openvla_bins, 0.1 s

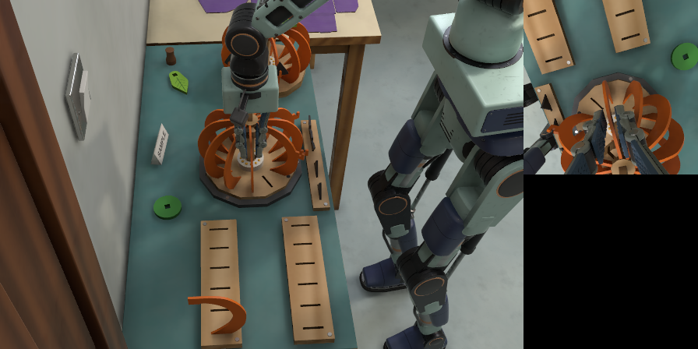R -20 -53 1240, 0 62 79, -100 4 -3, 16. Base. Camera 1848, 1 -65 -76

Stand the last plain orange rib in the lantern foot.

128 124 123 128 128 128 30 128 128 128
